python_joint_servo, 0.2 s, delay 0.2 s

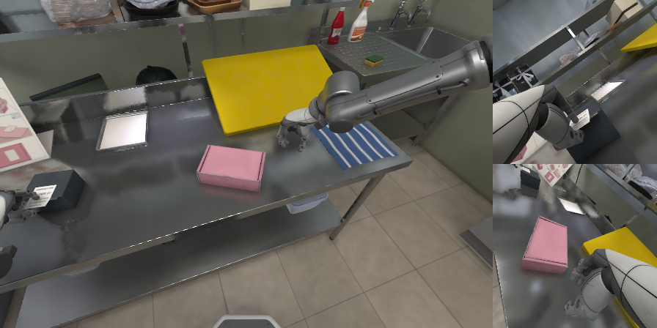R joints 100 57 -120 111 77 -21 30, 643 -149 988, -7 -9 -99, 62 78 -11, 36, tips 14 25 134, 25 77 135, 7 77 135, -11 43 72. L joints -26 36 22 117 35 -26 9, 455 615 932, 58 11 -81, -79 -15 -59, 6, tips 16 -35 134, 16 -68 135, 7 -47 80, -10 -43 72. Torso joints 783. Base. Head 0 49. Camera 133 2 1479, 66 0 -75, 0 -100 0
right.servo_j([1.748, 0.986, -2.092, 1.932, 1.344, -0.359, 0.532])
right.gripper.move(0.036)
right.move_thumb(0.014, 0.025, 0.134)
right.move_index(0.025, 0.077, 0.135)
right.move_middle(0.007, 0.077, 0.135)
right.move_ring(-0.011, 0.043, 0.072)
left.servo_j([-0.456, 0.633, 0.378, 2.049, 0.604, -0.462, 0.159])
left.gripper.move(0.006)
left.move_thumb(0.016, -0.035, 0.134)
left.move_index(0.016, -0.068, 0.135)
left.move_middle(0.007, -0.047, 0.080)
left.move_ring(-0.010, -0.043, 0.072)
torso.move(0.783)
base.move(0.000, 0.000, 0.000)
head.move(0.001, 0.850)

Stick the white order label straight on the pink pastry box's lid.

right.servo_j([1.748, 0.986, -2.092, 1.931, 1.346, -0.359, 0.530])
right.move_index(0.026, 0.077, 0.135)
right.move_ring(-0.011, 0.043, 0.071)
left.servo_j([-0.457, 0.631, 0.378, 2.049, 0.603, -0.462, 0.159])
left.gripper.move(0.000)
left.move_thumb(0.017, -0.042, 0.134)
left.move_index(0.017, -0.060, 0.135)
head.move(0.004, 0.850)
